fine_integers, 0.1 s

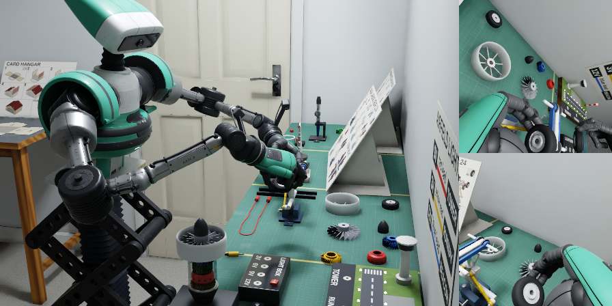R 557 -143 152, 0 50 -87, 97 22 12, 41, tips 15 18 124, 23 75 125, 6 73 125, -10 43 56, -22 41 51. L 528 40 152, -3 -100 -3, -85 1 53, 41, tips 14 -18 124, 24 -74 125, 7 -74 124, -10 -43 56, -22 -42 51. Base. Camera 764 -1401 617, -25 92 -29, 97 26 -2
55732,-14313,15164,-16875,-21859,-5810,4112,1549,1791,12412,2331,7483,12525,617,7325,12509,-1028,4266,5563,-2183,4149,5101,52799,4018,15156,14301,-8226,7589,4093,1447,-1774,12449,2368,-7356,12487,690,-7377,12446,-973,-4304,5591,-2191,-4163,5120,0,0,0

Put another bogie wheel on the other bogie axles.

55732,-14317,15169,-16874,-21859,-5812,2607,1615,3321,12116,2224,6611,12361,616,6639,12321,-1063,4220,5581,-2127,4102,5150,52819,3517,15218,14304,-8225,7590,2586,1566,-3189,12214,2282,-6788,12394,686,-6649,12246,-985,-4280,5601,-2142,-4121,5166,1,-19,-5
